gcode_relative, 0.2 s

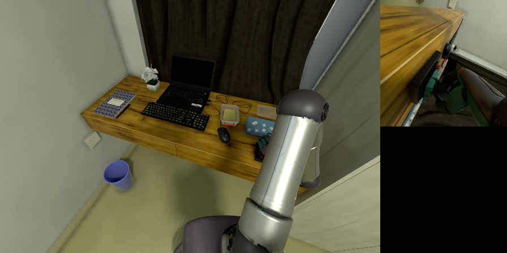R 497 -237 63, 90 -32 -29, 34 94 0, 36, tips 15 21 124, 21 72 125, 4 72 126, -13 68 122, -28 68 110. Base. Camera 21 154 694, 68 1 -74, 1 -100 0

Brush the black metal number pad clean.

G91 G1 X8.0 Y-2.8 Z7.5 A0.0 B0.0 C0.0 S20.6
